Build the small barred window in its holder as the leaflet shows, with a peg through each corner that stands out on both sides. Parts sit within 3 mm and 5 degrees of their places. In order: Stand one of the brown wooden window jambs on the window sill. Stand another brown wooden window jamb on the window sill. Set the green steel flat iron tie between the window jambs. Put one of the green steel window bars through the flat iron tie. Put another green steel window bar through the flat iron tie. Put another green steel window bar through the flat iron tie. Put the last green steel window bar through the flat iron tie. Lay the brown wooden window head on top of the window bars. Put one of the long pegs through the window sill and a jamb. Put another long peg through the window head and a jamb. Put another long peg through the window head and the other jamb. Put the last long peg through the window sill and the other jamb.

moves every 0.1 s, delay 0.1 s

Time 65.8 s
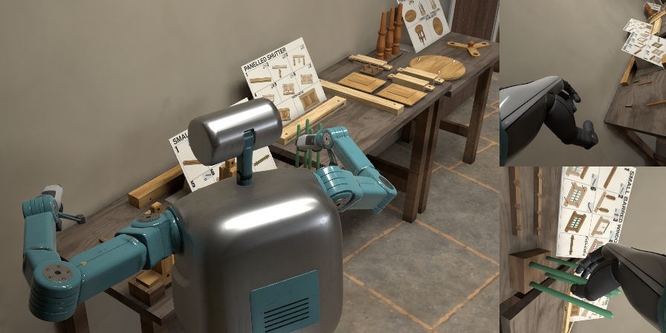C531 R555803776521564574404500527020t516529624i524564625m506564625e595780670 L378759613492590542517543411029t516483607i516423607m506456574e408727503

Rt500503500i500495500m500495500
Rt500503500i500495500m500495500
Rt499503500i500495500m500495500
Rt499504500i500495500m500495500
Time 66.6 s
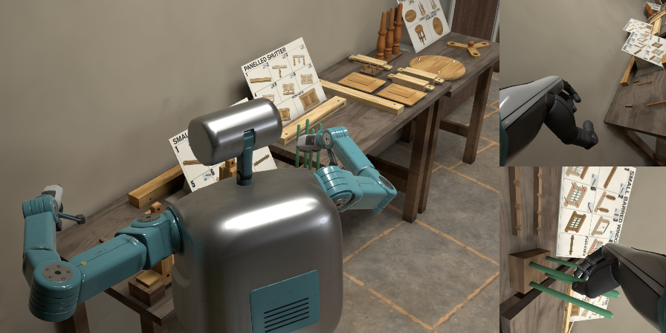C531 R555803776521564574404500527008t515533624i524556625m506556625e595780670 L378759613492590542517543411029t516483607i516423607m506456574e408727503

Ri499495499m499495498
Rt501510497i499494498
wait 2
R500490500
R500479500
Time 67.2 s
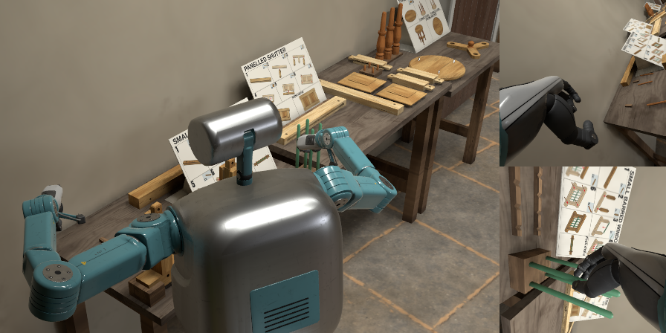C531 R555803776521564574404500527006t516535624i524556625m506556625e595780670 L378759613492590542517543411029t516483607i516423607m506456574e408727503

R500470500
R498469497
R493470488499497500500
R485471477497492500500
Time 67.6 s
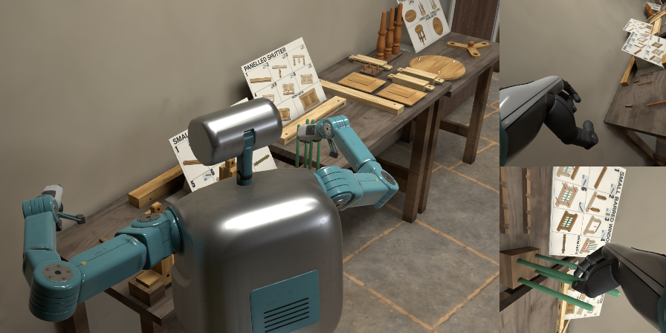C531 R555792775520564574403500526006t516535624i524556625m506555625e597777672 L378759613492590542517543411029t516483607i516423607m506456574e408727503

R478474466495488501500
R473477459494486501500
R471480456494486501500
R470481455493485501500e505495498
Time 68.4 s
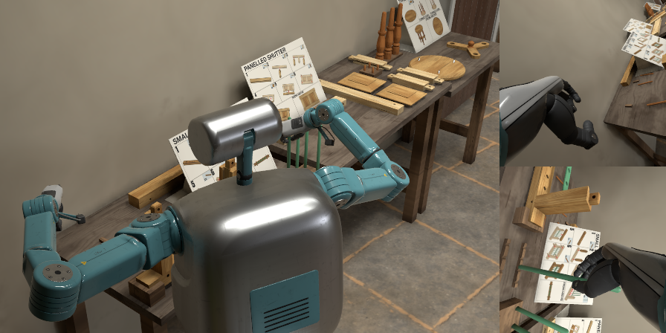C531 R532774742492575566401499489005t516535624i524556625m506555625e603770670 L378759613492590542517543411029t516483607i516423607m506456574e408727503

R469481456494484502500
R468481456494484502500
R467482457495484502500t499510497m500494497
R466482458495484503500
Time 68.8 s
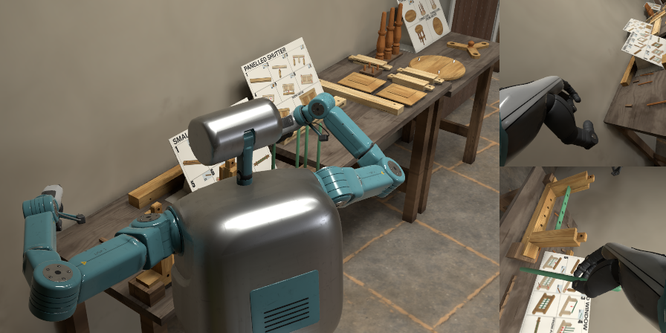C531 R519766723477580556405496468005t516535624i524555625m506555625e600768673 L378759613491590542517543411029t516483607i516423607m506456574e408727503

R466483458496483504500
R465483459497483504500
R464483460498483505500
R463484461499483505500
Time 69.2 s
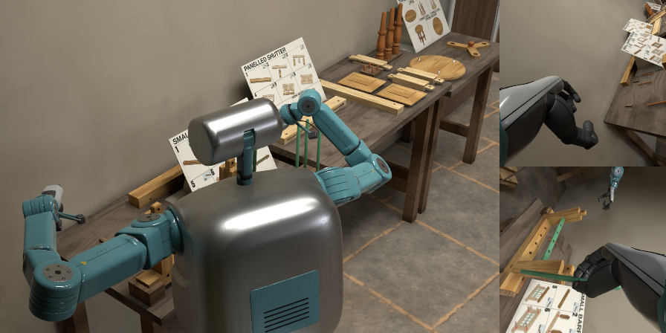C531 R504759705462580545416490447005t516535624i524555625m506555625e592769679 L378759613491590542517543411029t516483607i516423607m506456574e408727503

R462486461500483505500
R461488462500483505500
R459491462502482505500
R458495463503483504500
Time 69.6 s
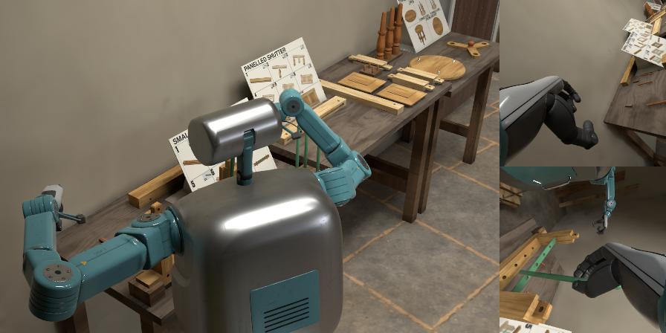C531 R488754689447577534432485428005t515535624i524555625m506555625e578770686 L378759613491590542517543411029t516483607i516423607m506456574e408727503

R457499464505483503500
R456503465506483503500
R455506467508484503500
R456509468509485502500
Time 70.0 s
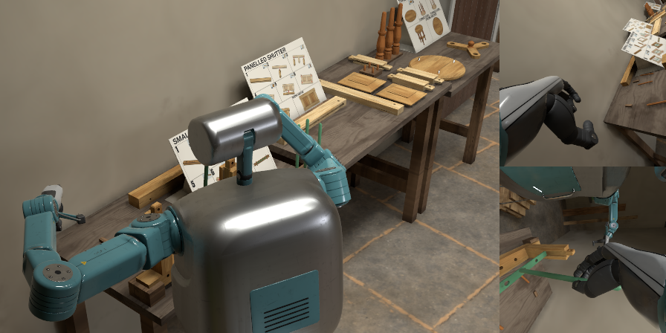C531 R469754673436573525452489413005t515535624i524555625m506555625e560771689 L378759613491590542517543411029t516483607i516423607m506456574e408727503

R460509471508486501500
R465508475507488501500
R474506482506492501500
R483504489504495501500
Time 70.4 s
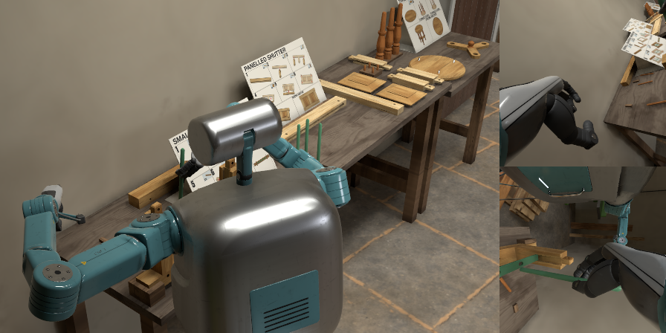C531 R453758662431569521470499405005t515535624i524555625m506555625e543771689 L378759613491590542517543411029t516483607i516423607m506456574e408727503

R493501495502497501500
R498500499
hold
hold
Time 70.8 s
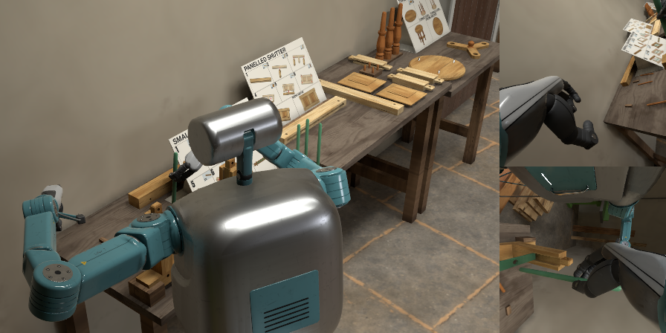C531 R450758660429568520473501404005t515535624i524555625m506555625e538770688 L378759613492590542517543411029t516483607i516423607m506456574e408727503

hold
hold
hold
hold
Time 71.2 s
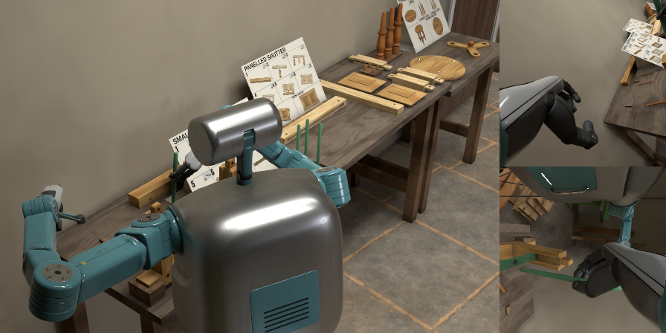C531 R450758660429568520473501404005t515535624i524555625m506555625e538770688 L378759613492590542517543411029t516483607i516423607m506456574e408727503

hold
hold
hold
R505501497
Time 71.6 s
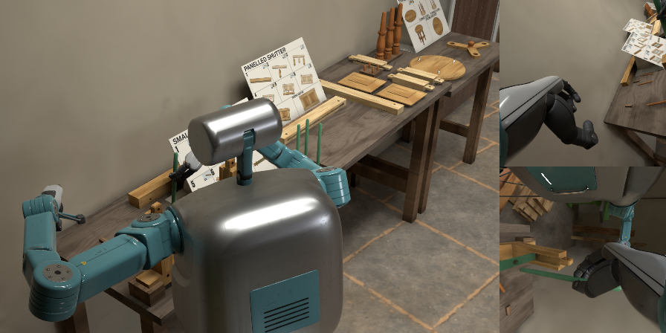C531 R450758660429568520473501404005t515535624i524555625m506555625e538771688 L378759613492590542517543411029t516483607i516423607m506456574e408727503

R509504494
R510505493
R508504494
R505502497
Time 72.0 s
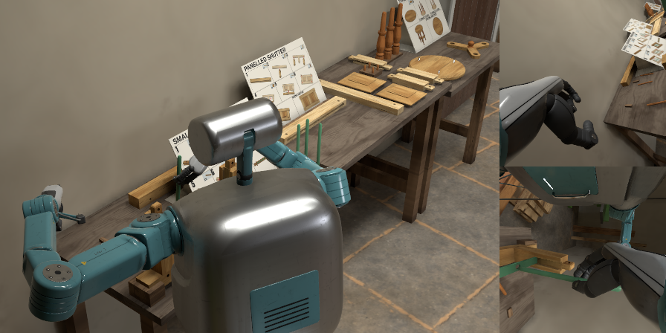C531 R453760658429568521473501404005t515535624i524555625m506555625e541772688 L378759613492590542517543411029t516483607i516423607m506456574e408727503

Rt501511497m500495498
hold
hold
hold
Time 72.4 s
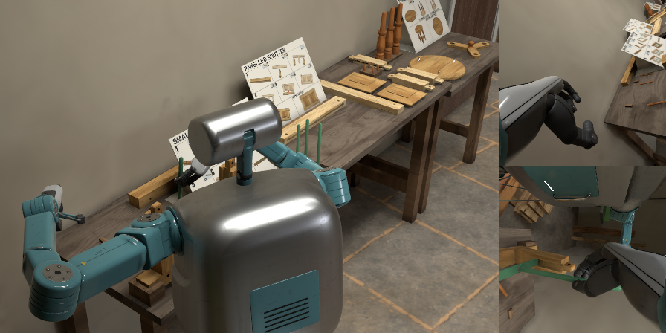C531 R454761657429568520473501404005t516535624i524555625m506556625e542773688 L378759613492590542517543411029t516483607i516423607m506456574e408727503

R500499499
hold
hold
hold
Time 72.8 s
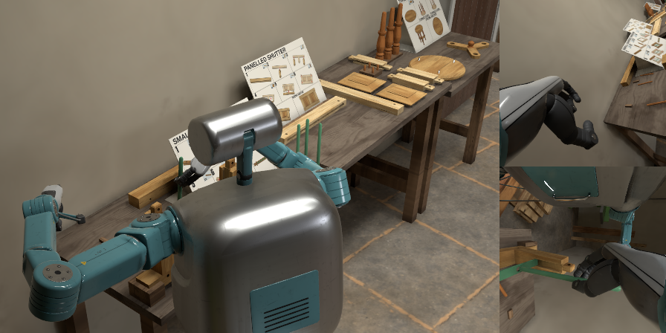C531 R454760657430568520473501404005t516535624i524555625m506556625e542773688 L378759613492590542517543411029t516483607i516423607m506456574e408727503

R499499501
R498499501
hold
hold
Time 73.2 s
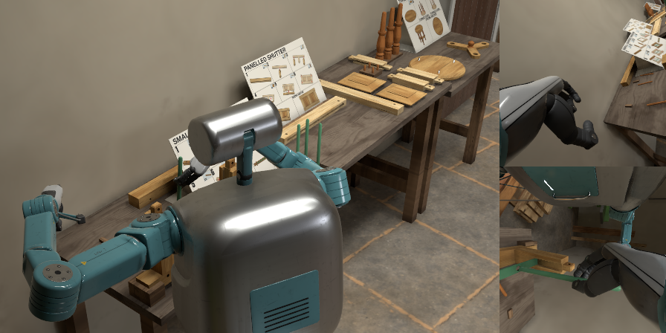C531 R453760657430568520473501404005t516535624i524555625m506556625e541772688 L378759613492590542517543411029t516483607i516423607m506456574e408727503

hold
hold
hold
hold
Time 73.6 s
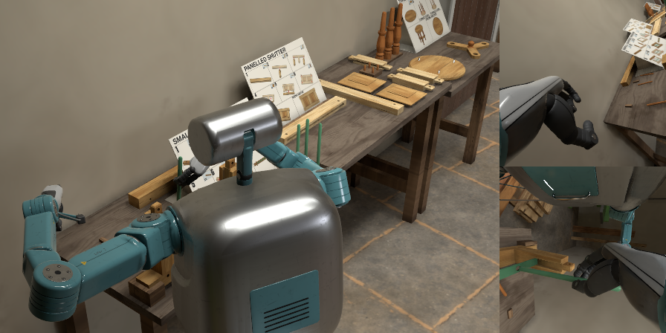C531 R453760657429568520473501404005t516535624i524555625m506556625e541772688 L378759613492590542517543411029t516483607i516423607m506456574e408727503

hold
R500503500
R500507500
R500509500
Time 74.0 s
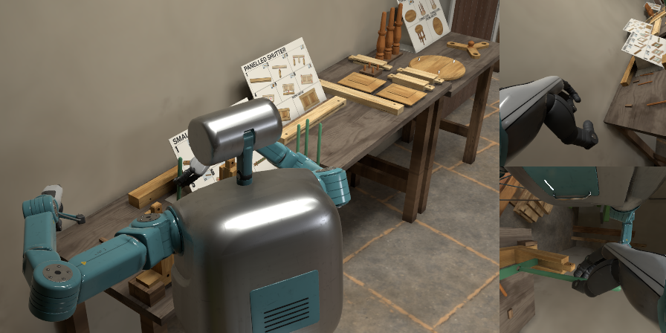C531 R453761657429568520473501404005t516535624i524555625m506556625e541773688 L378759613492590542517543411029t516483607i516423607m506456574e408727503

R500508500
R500505500
hold
hold
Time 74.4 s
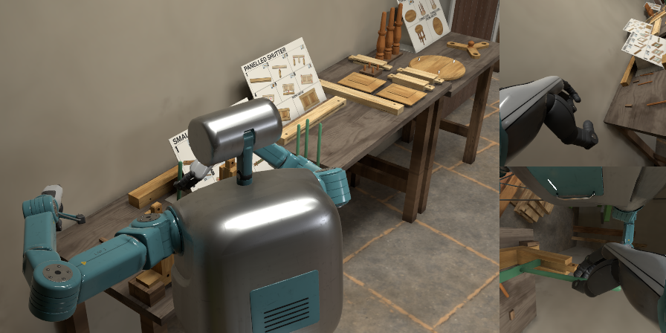C531 R453764657429568520473501404005t516535624i524555625m506556625e542775687 L378759613492590542517543411029t516483607i516423607m506456574e408727503

hold
R498509502499500498500
R494519504497500496500
R492526505496500495500
R491529505497500495500
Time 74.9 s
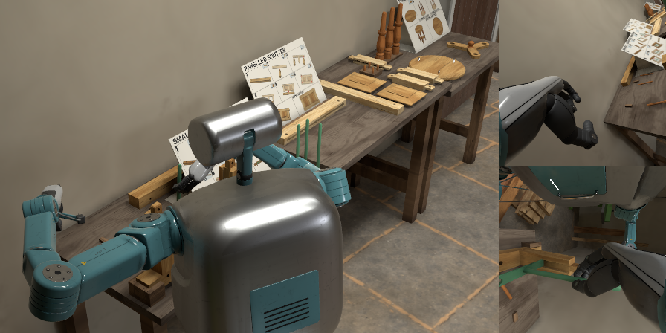C531 R452768658431570519473500404005t516535624i524555625m506556625e542776686 L378759613492590542517543411029t516483607i516423607m506456574e408727503

R494531503498500496500
R496531502499500497500
R499527501
R500521500
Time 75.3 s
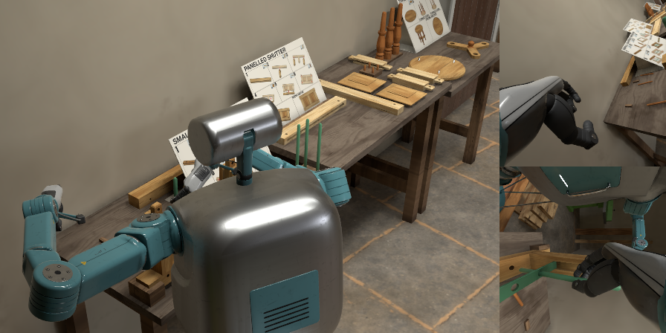C531 R449781660436575516473498404005t516535624i524555625m506556625e543782683 L378759613492590542517543411029t516483607i516423607m506456574e408727503

R500514500
R500511500
R500512500
R501514500
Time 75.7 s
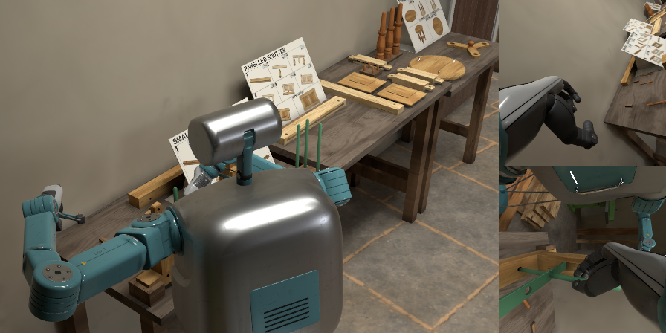C531 R449788660436575517473498404005t516535624i524555625m506556625e545785682 L378759613492590542517543411029t516483607i516423607m506456574e408727503

R501513500
R500511500
hold
R500502500
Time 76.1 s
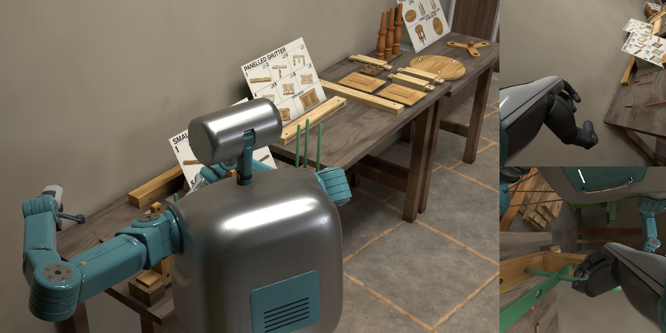C531 R449794660436575517473498404005t516535624i524555625m506556625e547788680 L378759613492590542517543411029t516483607i516423607m506456574e408727503

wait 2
Rt500506498i499498499m500497498
Rt501500500i500500501m500499500
Rt500499500i500501500m500501500
Rt500499500i500502500m500502500
Rt500498500i500502500m500503500
Rt500497500i500503500m500503500
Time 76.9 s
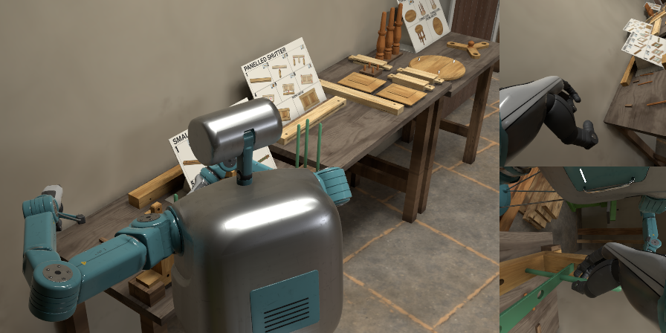C531 R449794660436575517473498404008t516533624i524556625m507557626e547788680 L378759613492590542517543411029t516483607i516423607m506456574e408727503

Rt500493500i500508500m500509500
Rt500495500i500508500
Rm500505500
hold
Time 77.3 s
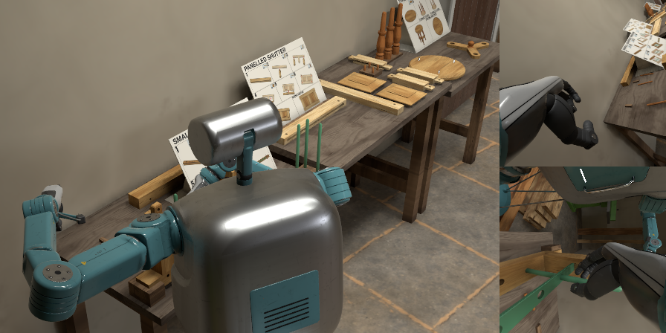C531 R449794660436575517473498404021t515528624i524563625m507565626e547788680 L378759613492590542517543411029t516483607i516423607m506456574e408727503

Ri500501500
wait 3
R500499500
hold
R503496499
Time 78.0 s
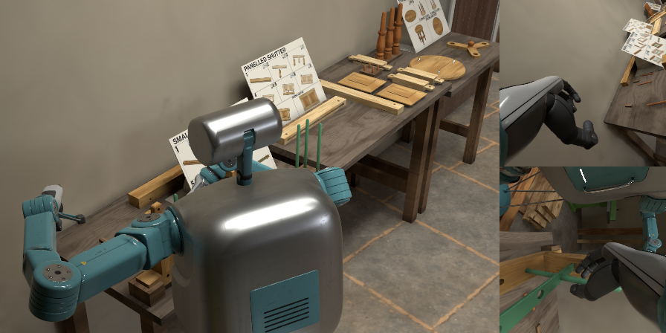C531 R449794660436575517473498404024t515527624i524566625m507566626e547788680 L378759613492590542517543411029t516483607i516423607m506456574e408727503

R508491498
R512486497
R514483496
R513485496
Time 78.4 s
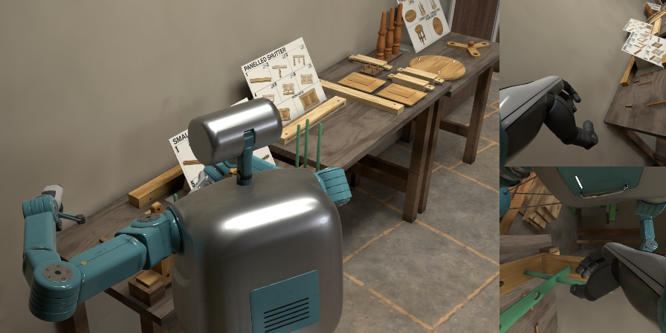C531 R453790659436575517473499404024t515527624i524566625m507566626e549787681 L378759613492590542517543411029t516483607i516423607m506456574e408727503

R510489498
R506493499
hold
hold
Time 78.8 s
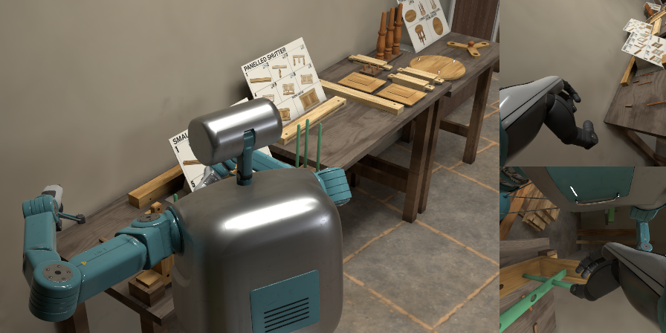C531 R457785658436575517473499404024t515527624i524566625m507566626e551785682 L378759613492590542517543411029t516483607i516423607m506456574e408727503

hold
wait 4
R509498507500504500500
R520495515501509499500
R531492524501514498500e531496501
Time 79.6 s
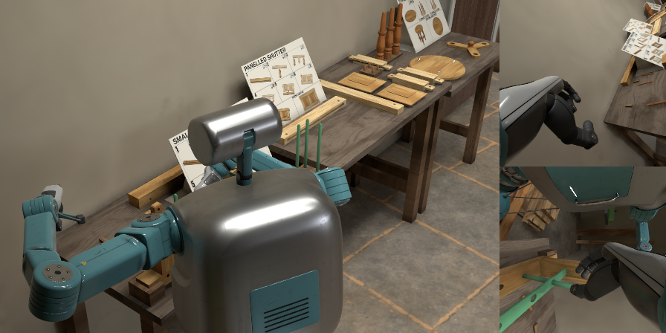C531 R458785659436575518471498404024t515527624i524566625m507566626e552785682 L378759613492590542517543411029t516483607i516423607m506456574e408727503

R537490529502517497500
R541490532502519497500
R543489533502519497500
R543489533502519497500
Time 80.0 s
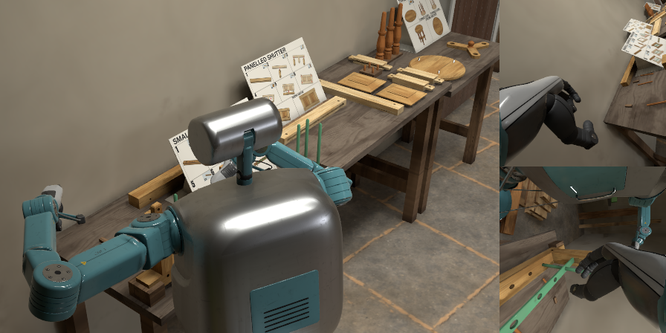C531 R473781671445576533450502413024t515527624i524566625m507566626e567782683 L378759613492590542517543411029t516483607i516423607m506456574e408727503

R543489533502520497500
R542490535503520497500
R541491537503519498500
R539494539503518498500
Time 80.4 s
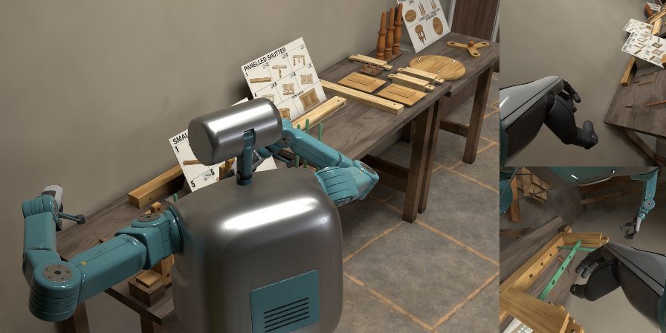C531 R491777686459577549428506431024t515527624i524566625m507566626e586774680 L378759613492590542517543411029t516483607i516423607m506456574e408727503

R537497541504517498500
R533500544505516499500
R531503547506515500500
R528506549506514500500
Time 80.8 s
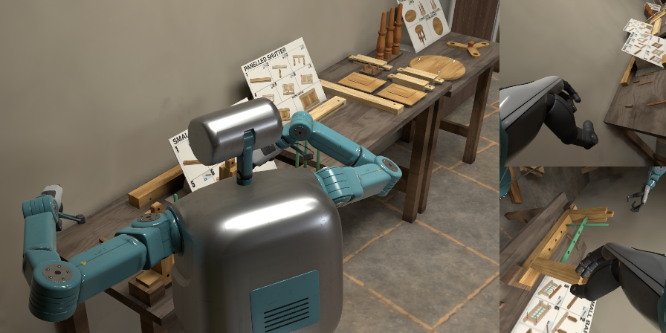C531 R507775703475575562413511451024t515527624i524566625m507566626e600768674 L378759613492590542517543411029t516483607i516423607m506456574e408727503

R525508550506513500500
R523510550506512501500
R523512551506513502500
R523513550505514502500e499509497
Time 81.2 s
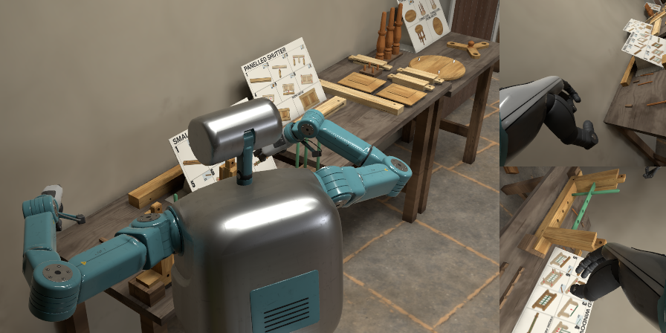C531 R518778724486569571406513469024t515527624i524566625m507566626e605766670 L378759613492590542517543411029t516483607i516423607m506456574e408727503

R522514550504515503500
R522516550503516504500
R523517550503517504500
R522518549502518505500
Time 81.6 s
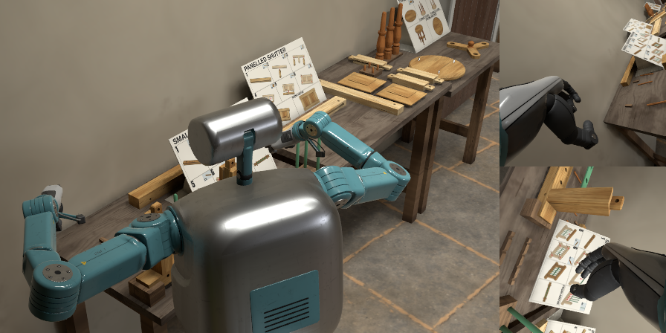C531 R528784746499565576401510490024t515527624i524566625m507566626e604770670 L378759613492590542517543411029t516483607i516423607m506456574e408727503

R521518548501518505500
R519517544501517505500
R516515538501515505500
R512511528501511503500
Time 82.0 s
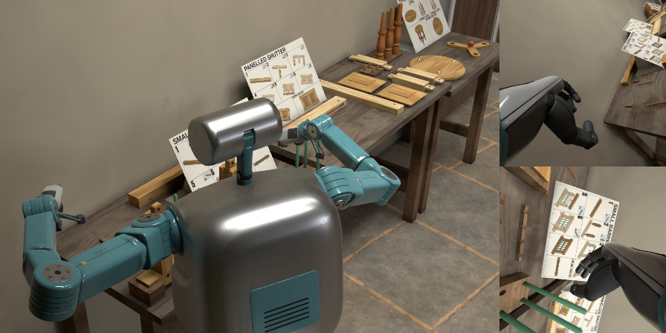C531 R538791766514564575401503515024t515527624i524566625m507566626e597775673 L378759613491590542517543411029t516483607i516423607m506456574e408727503

R507506518501507502500
R503503509
hold
R499500500500501500500
